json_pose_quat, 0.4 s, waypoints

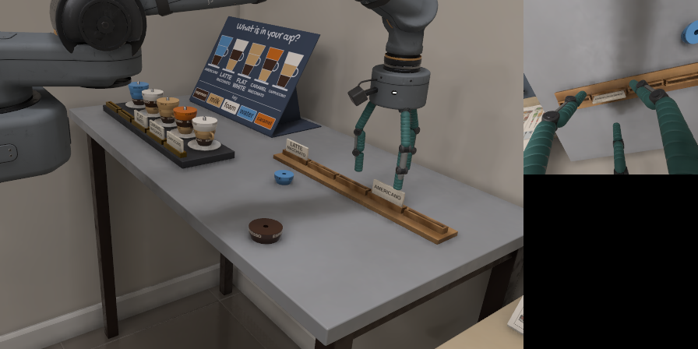R 714 -152 79, 4 0 -100, -52 86 -2, 96. Base. Camera -19 -727 444, 55 74 -39, 81 -58 5
{"arm": {"position": [0.714, -0.152, 0.079], "rotation": [0.019, -0.269, 0.963, -0.005], "gripper": 0.096}, "base": [0.000, 0.000, 0.000]}

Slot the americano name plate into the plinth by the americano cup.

{"arm": {"position": [0.715, -0.152, 0.046], "rotation": [0.019, -0.269, 0.963, -0.002], "gripper": 0.049}}
